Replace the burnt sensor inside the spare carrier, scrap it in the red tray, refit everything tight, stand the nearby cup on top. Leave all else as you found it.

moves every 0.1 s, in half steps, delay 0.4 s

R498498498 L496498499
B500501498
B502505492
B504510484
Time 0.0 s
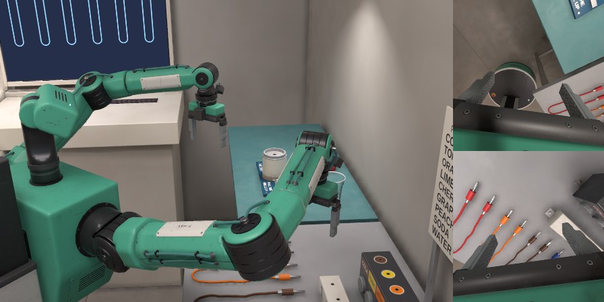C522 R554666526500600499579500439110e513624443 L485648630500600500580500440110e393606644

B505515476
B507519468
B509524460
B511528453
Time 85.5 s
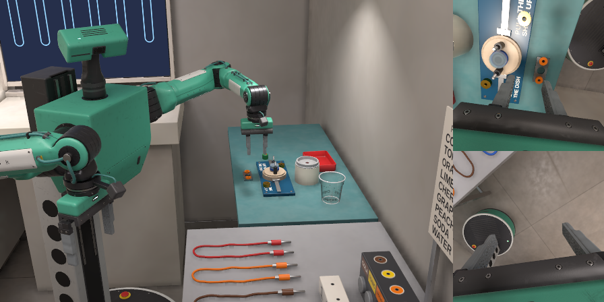C522 R432641469499600500462500408110e341600485 L529677676500600500400500495046e492625762

L504508499
hold
hold
hold
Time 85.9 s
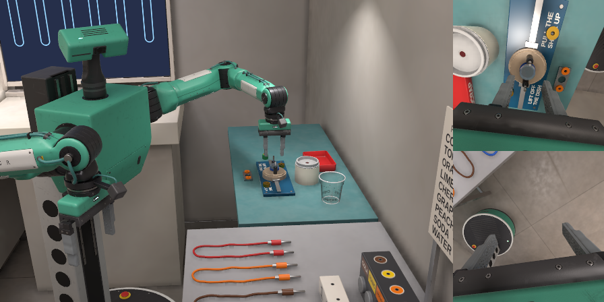C522 R432641468499600500462500408110e341599485 L542680673499600500400499495046e499623756

hold
L498512502500500500496
L498526502
L498536502
L498536502
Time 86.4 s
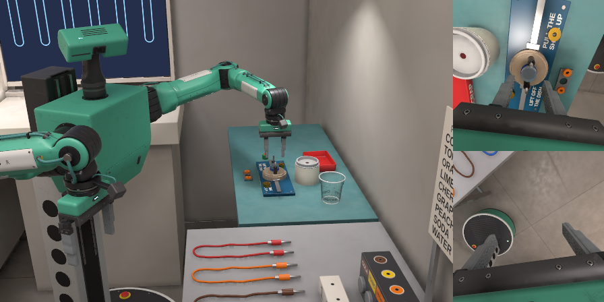C522 R432641469499600500462500408110e341600485 L542680673500600500400500495046e499624755

L498532502
L498524500
L498514500
hold
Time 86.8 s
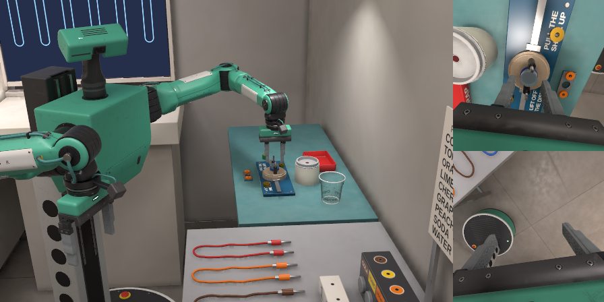C522 R432641469499600500462500408110e341599485 L542686673500600500400500495042e499625755

hold
L498498502500500500460
L498498502500500500460
L498498500500500500464
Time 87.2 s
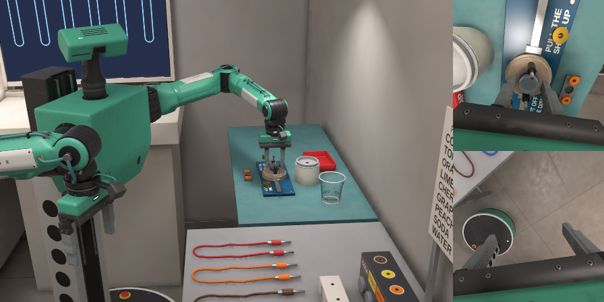C522 R432641469499600500462500408110e341599485 L542690673500600501400500495042e500627755

hold
hold
hold
L498488502
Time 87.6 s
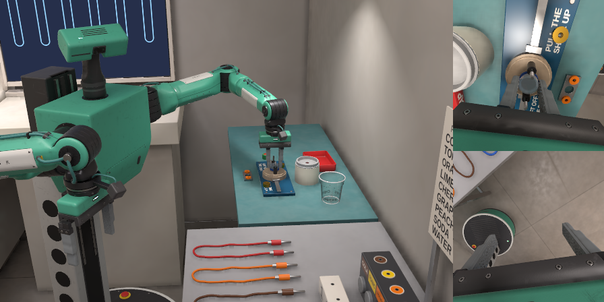C522 R432641469499600500462500408110e341599485 L542690673500600501400500495031e500627755

L498474502
L498456502
L496446501
L487448496e500478498
L474456488
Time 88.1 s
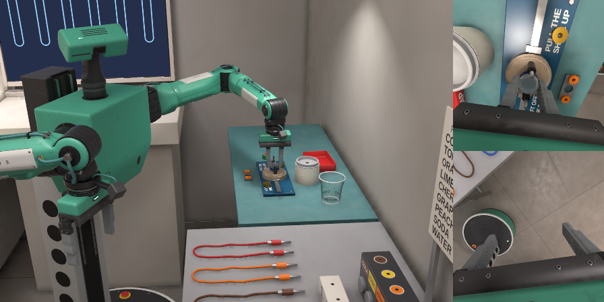C522 R432641469499600500462500408110e341599485 L542689673500600501400500495031e500627755

L447474474
L425494464
L419524463
L425548466
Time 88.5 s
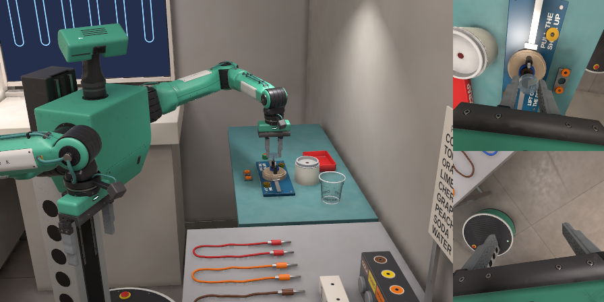C522 R432641469499600500462500408110e341599485 L541679672500600500400500495031e499624755

L443572473
L460584480
L476582490e512522488
L487568496
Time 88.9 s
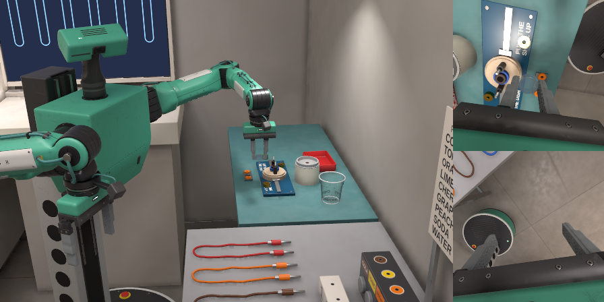C522 R432641469499600500462500408110e341599485 L526680665500600501400500495031e500623754

L496546501
L498530502500500500509
hold
L500504502500500498511
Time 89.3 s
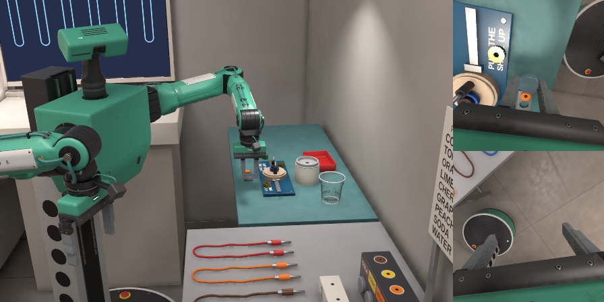C522 R432641469499600500462500408110e341599485 L519697661500600501400500495031e503628751

hold
hold
L498498502
hold
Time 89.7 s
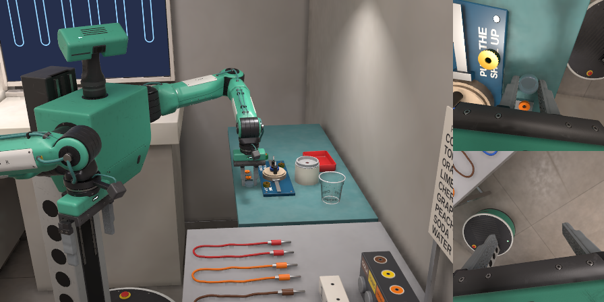C522 R432641469499600500462500408110e341599485 L519702661500600501400500495041e504630750

hold
L498476502
L500448502
L509418507
L520404513500500500497e489466510
L542406523500500500497e486468514
L562422534e486478514
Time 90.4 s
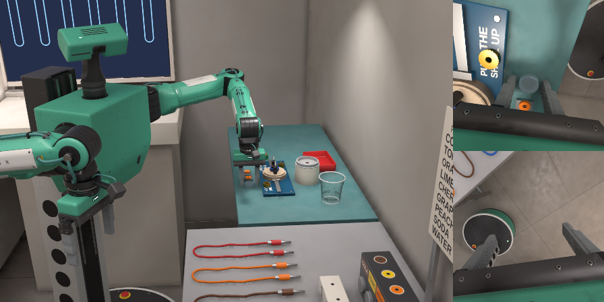C522 R432641469499600500462500408110e341599485 L519701661500600501400500495042e503630751

L580454544e490494512
L587484547500500502496e495502507
L567512536e499508504
L540524522e500506502
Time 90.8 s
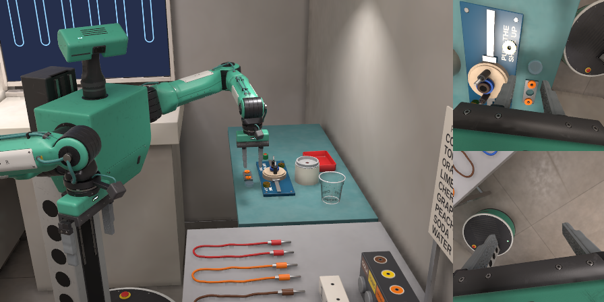C522 R432641469499600500462500408110e341600485 L524683663501600500400501495042e501624753

L518520511
hold
hold
L498500500500500498500
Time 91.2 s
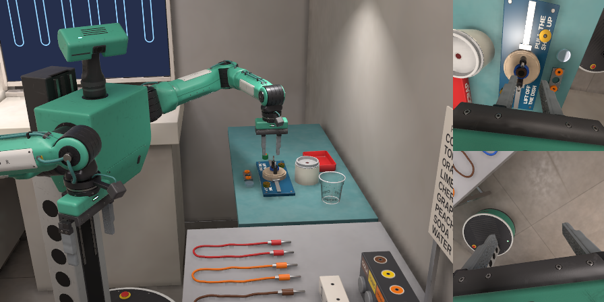C522 R432641469499600500462500408110e341599485 L540678672499600500400499495038e499623755

hold
hold
hold
L498520500500500500495
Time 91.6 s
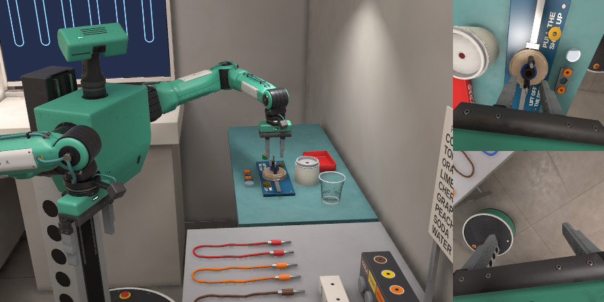C522 R432641469499600500462500408110e341599485 L542680673499600501400499495038e499624755

L498540500
L498548502
L498540502
L498524502
